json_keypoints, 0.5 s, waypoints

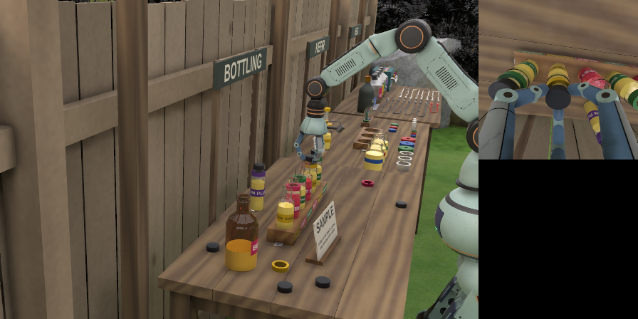R 534 -29 167, 1 1 -100, 38 93 1, 35, tips 0 -25 144, 22 13 144, -22 13 144. Base. Camera 153 1870 743, 31 -90 -30, -94 -34 4
{"arm": {"points": [533.3, -30.1, 286.6, 523.6, -54.8, 166.4, 544.5, -4.0, 166.8], "thumb": [0.0, -25.4, 144.2], "index": [21.9, 12.6, 144.2], "middle": [-22.0, 13.3, 144.1]}, "base": [0.0, 0.0, 0.000]}

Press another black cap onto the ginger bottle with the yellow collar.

{"arm": {"points": [519.1, -53.2, 323.5, 504.9, -88.1, 203.2, 534.1, -16.9, 203.8], "thumb": [0.0, -36.9, 146.4], "index": [32.0, 18.2, 146.1], "middle": [-31.9, 18.1, 146.5]}, "base": [-0.1, 0.2, 0.000]}
